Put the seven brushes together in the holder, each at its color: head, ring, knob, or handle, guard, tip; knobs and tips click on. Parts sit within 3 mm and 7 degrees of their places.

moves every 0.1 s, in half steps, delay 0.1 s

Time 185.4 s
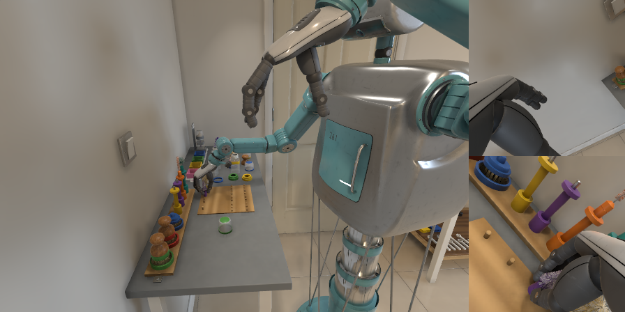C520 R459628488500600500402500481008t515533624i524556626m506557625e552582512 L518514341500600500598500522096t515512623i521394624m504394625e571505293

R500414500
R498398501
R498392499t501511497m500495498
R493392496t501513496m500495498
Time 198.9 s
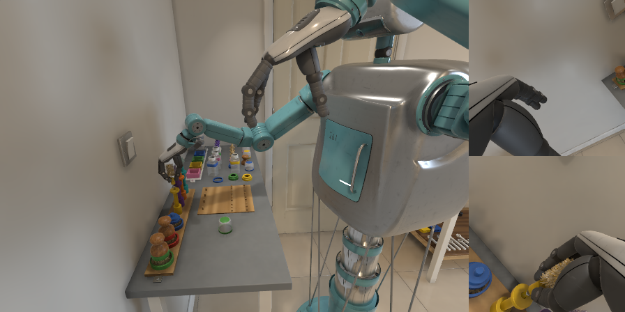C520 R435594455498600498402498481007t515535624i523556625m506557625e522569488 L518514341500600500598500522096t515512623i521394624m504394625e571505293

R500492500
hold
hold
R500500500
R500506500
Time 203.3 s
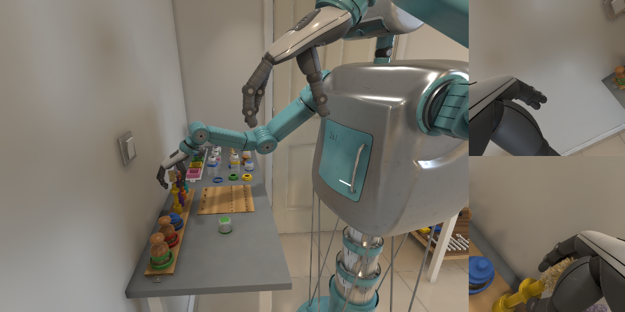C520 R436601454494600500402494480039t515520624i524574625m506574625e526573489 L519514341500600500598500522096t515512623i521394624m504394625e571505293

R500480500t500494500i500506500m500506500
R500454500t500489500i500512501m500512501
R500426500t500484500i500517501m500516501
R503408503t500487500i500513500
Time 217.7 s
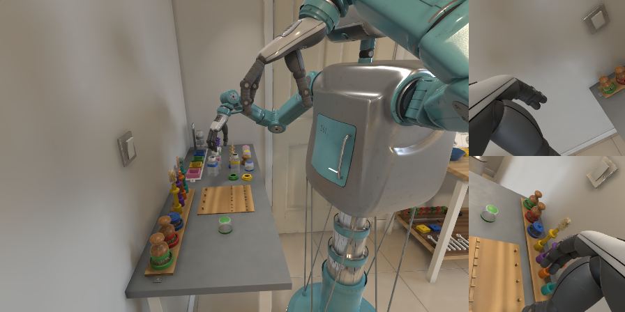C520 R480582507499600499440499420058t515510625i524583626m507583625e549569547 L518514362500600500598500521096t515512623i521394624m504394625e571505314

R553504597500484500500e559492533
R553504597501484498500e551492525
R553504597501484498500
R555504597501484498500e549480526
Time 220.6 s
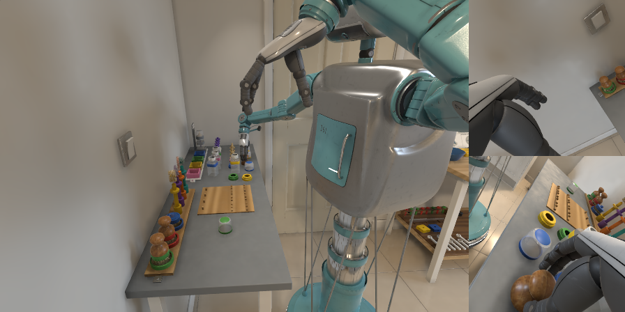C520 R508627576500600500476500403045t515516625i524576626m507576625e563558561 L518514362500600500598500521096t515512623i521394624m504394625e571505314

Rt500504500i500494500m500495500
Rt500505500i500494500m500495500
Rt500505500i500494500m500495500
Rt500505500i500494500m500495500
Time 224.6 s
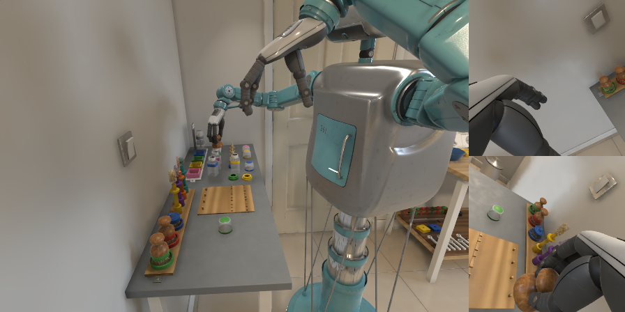C520 R474576508495600500449498414019t515528624i524561625m506563625e547547560 L518514362500600500598500521096t515512623i521394624m504394625e571506314

R451482402499512504500
R450482404499512504500
R450482404499512504500
R452484404499512502500
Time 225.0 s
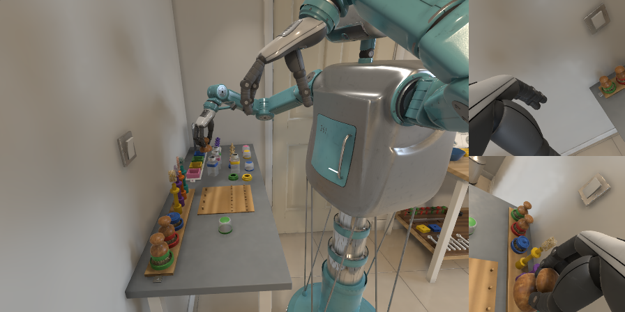C520 R463573487493600500442496419019t515528624i524561625m506563625e532553546 L518514362500600500598500521096t515512623i521394624m504394625e571505314

R451486402499512502500
R451492402499512504500
R452500404499512504500
R450510406499512504500
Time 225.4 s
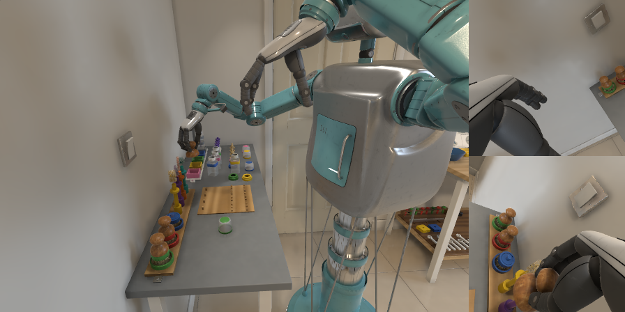C520 R453570467492600500435495424019t515528624i524561625m506563625e519554529 L518514362500600500598500521096t515512623i521394624m504394625e571505314

R450524406499512504500
R456540411499512502500
R460558420499510502500
R467576435501508504500
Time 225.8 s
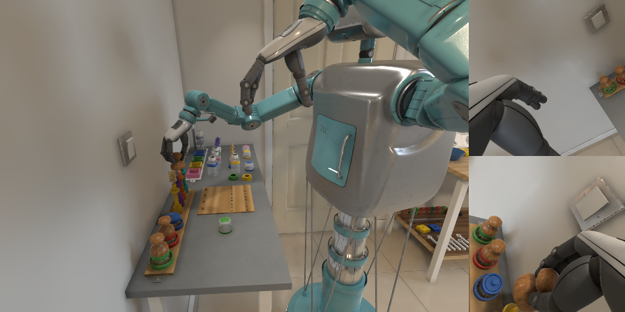C520 R443574447490599501429493430019t515528624i524561625m506563625e512554510 L518514362500600500598500521096t515512623i521394624m504394625e571505314

R474592451501506502500
R482602466499504502500
R488606481
R496598493
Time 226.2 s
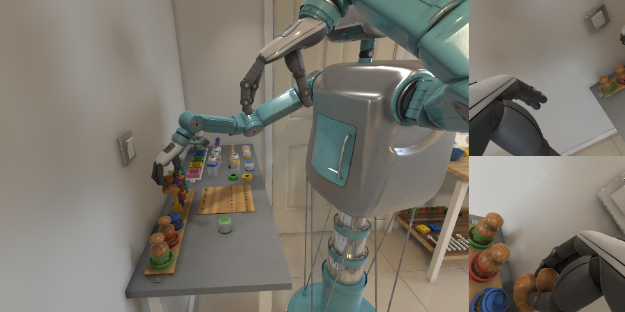C520 R437592435489599501425493434019t515528624i524561625m506563625e513557498 L518514362500600500598500521096t515512623i521394624m504394625e571505314

R500574500
R501546502500502500500
hold
hold
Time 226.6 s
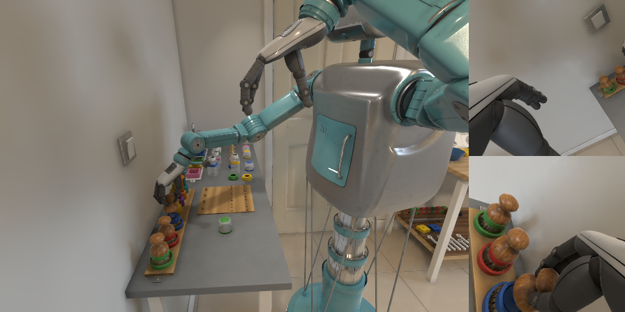C520 R436608434489599501425492434019t515528624i524561625m506563625e516562494 L518514362500600500598500521096t515512623i521394624m504394625e571505314

hold
hold
R500512500503500503500
R502522499504500507500
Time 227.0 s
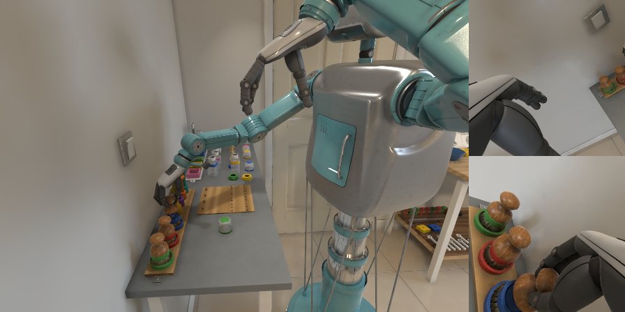C520 R436608434489599501425492435019t515528624i524561625m506563625e516562494 L518514362500600500598500521096t515512623i521394624m504394625e571505314

R504528499504500507500
R502524499
R500516500
hold
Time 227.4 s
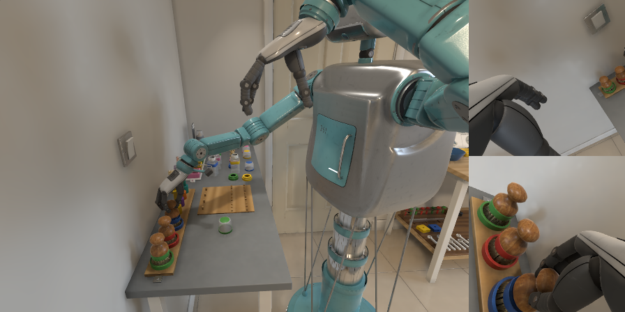C520 R436613434485599504425491434019t515528624i524561625m506563625e517565494 L518514362500600500598500521096t515512623i521394624m504394625e571506314

R500500500
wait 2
Rt502512497m500494497
R500502500t502515496i498493498m500492496
R501510502t503523492i498489496m500489494
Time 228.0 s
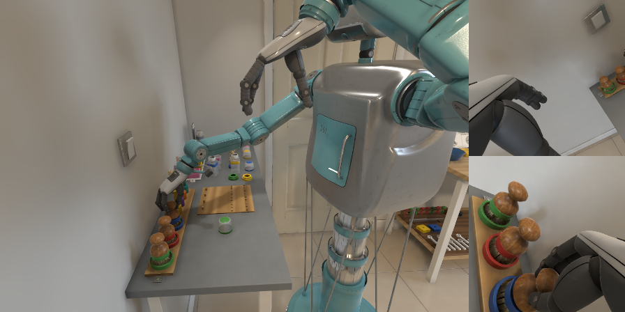C520 R436614434485599504425491434019t515528624i524561625m506563625e517565494 L518514362500600500598500521096t515512623i521394624m504394625e571505314

R502520501t503525491i498488496m500488494
R502524501
R505530503
R505532503
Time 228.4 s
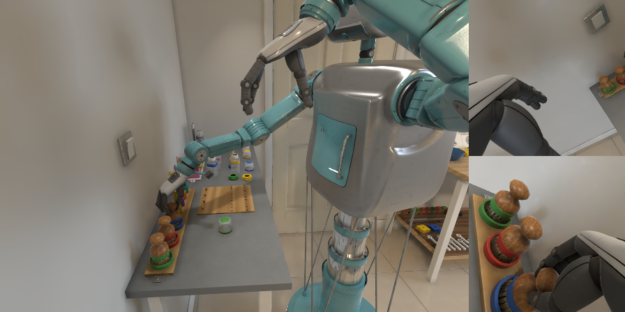C520 R436615434484599503425490434018t516528624i524560625m507562624e518565493 L519514362500600500598500521096t515512623i521394624m504394625e571505314

R503530503t502525492i497487496m499489496
R503520503
R501508502
R501498502
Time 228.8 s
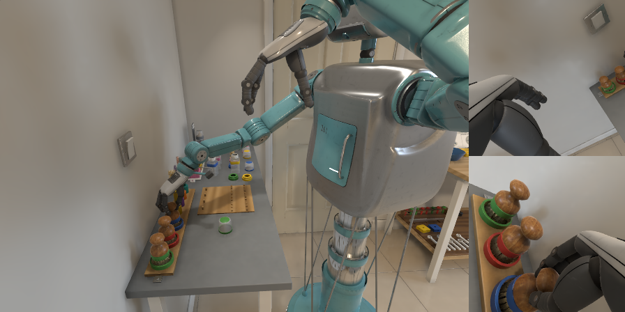C520 R437615434484599503425490434018t515529624i524560625m506563624e518565493 L519514362500600500598500521096t515512623i521394624m504394625e571506314

R500490500
R498488501
hold
R500498500
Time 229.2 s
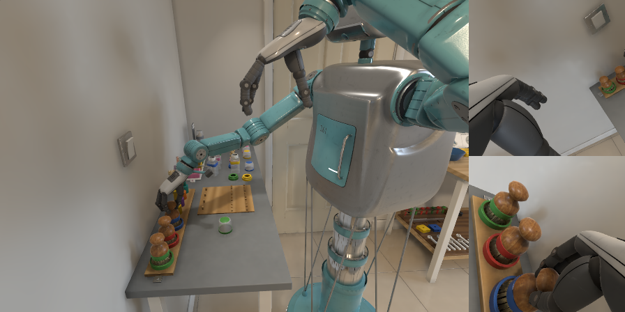C520 R436614434485599504425491434018t515529624i524560625m506563625e517565493 L518514362500600500598500521096t515512623i521394624m504394625e571506314

hold
hold
R500506500t501513497i499493498m500494498
R500512500t500500499i500499500m500499500
R500510500t500499500i500501500m500501500
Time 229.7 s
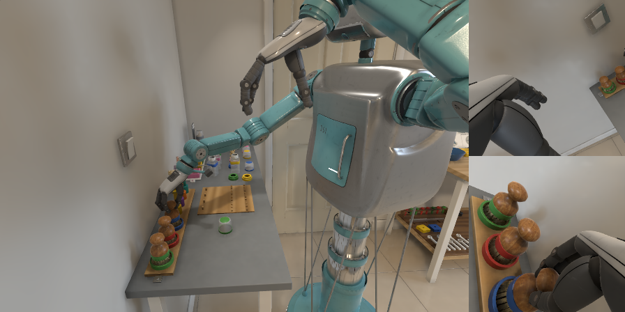C520 R436614434484599504425491434018t515529624i524560625m506563625e517565493 L518514362500600500598500521096t515512623i521394624m504394625e571505314

R500504500t500499500i500502500m500502500
Rt500499500i500502500m500503500
Rt500498500i500503500m500503500
Rt500491500i500512500m500509500
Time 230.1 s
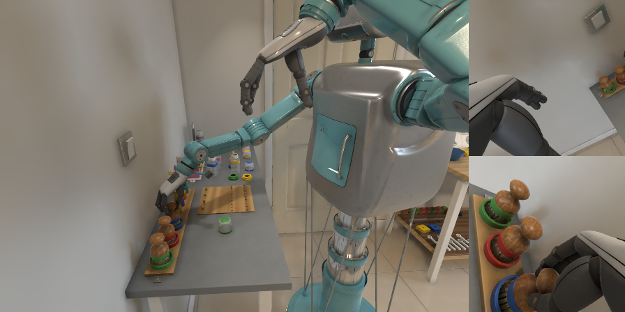C520 R436615434485599504425491434022t515527624i524563625m506565625e518565493 L518514362500600500598500521096t515512623i521394624m504394625e571505314

Rt501484500i499516500m500513500
Rm500512500
Rt500494500
Ri500503500
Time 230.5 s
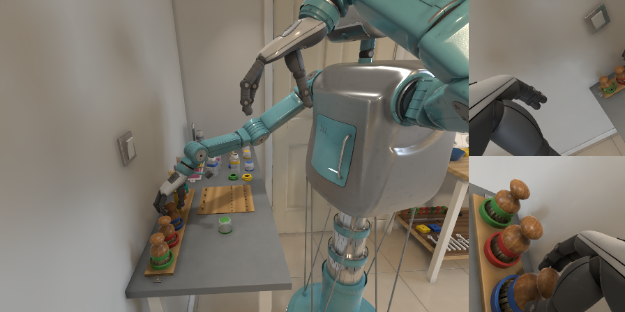C520 R436615434485599504425491434048t515514624i524577626m506577625e518565493 L518514362500600500598500521096t515512623i521394624m504394625e571505314

hold
R500490500m500501500
R500470500
R506444500
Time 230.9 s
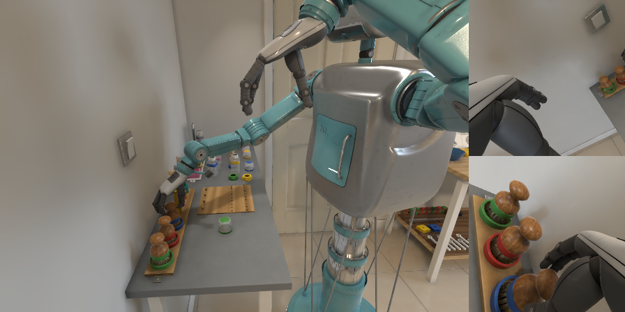C520 R436614434485599504425491434051t515513624i524580626m506580625e518565493 L518514362500600500598500521096t515512623i521394624m504394625e571505314

R521424500
R542418501e498494542
R565424502
R578430503
